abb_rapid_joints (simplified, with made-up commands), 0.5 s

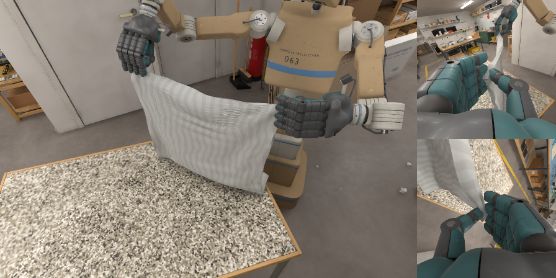R joints 51 77 83 66 -99 14, 602 -581 572, 61 -10 -78, 77 -15 62, 0, tips 0 -20 180, 43 5 184, 14 5 184, -14 5 184, -43 5 184. L joints 61 18 72 96 -78 32, 665 -32 563, 10 -99 -10, -98 -9 -18, 0, tips 0 15 181, 43 -8 184, 14 -8 184, -14 -8 184, -43 -8 184. Torso joints 547. Camera 1260 -39 1049, -63 -25 -74, -35 94 -3
T_ROB_R: MoveAbsJ [51.4,77.0,82.6,66.3,-99.2,14.0], v10, fine, tool0;
T_ROB_R: g_MoveTo 0.0;
T_ROB_R: Set_thumb [0.0,-20.0,179.8];
T_ROB_R: Set_index [42.7,4.6,183.8];
T_ROB_R: Set_middle [14.2,4.7,183.8];
T_ROB_R: Set_ring [-14.2,4.7,183.8];
T_ROB_R: Set_little [-42.7,4.6,183.8];
T_ROB_L: MoveAbsJ [60.7,18.5,71.8,95.6,-78.1,31.9], v10, fine, tool0;
T_ROB_L: g_MoveTo 0.0;
T_ROB_L: Set_thumb [0.0,15.4,181.2];
T_ROB_L: Set_index [42.7,-8.3,183.7];
T_ROB_L: Set_middle [14.2,-8.4,183.8];
T_ROB_L: Set_ring [-14.2,-8.4,183.8];
T_ROB_L: Set_little [-42.7,-8.3,183.7];
Set_torso [546.7];

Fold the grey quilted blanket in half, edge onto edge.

T_ROB_R: MoveAbsJ [48.2,67.3,74.7,57.3,-90.8,7.7], v300, fine, tool0;
T_ROB_R: Set_thumb [0.0,-11.4,177.0];
T_ROB_R: Set_index [42.7,0.3,181.9];
T_ROB_R: Set_middle [14.2,0.4,181.9];
T_ROB_R: Set_ring [-14.2,0.4,181.9];
T_ROB_R: Set_little [-42.7,0.3,181.9];
T_ROB_L: MoveAbsJ [59.5,13.6,61.6,85.6,-72.1,19.7], v300, fine, tool0;
T_ROB_L: Set_thumb [0.0,3.3,176.0];
T_ROB_L: Set_index [42.7,-3.1,181.5];
T_ROB_L: Set_middle [14.2,-3.1,181.5];
T_ROB_L: Set_ring [-14.2,-3.1,181.5];
T_ROB_L: Set_little [-42.7,-3.1,181.5];
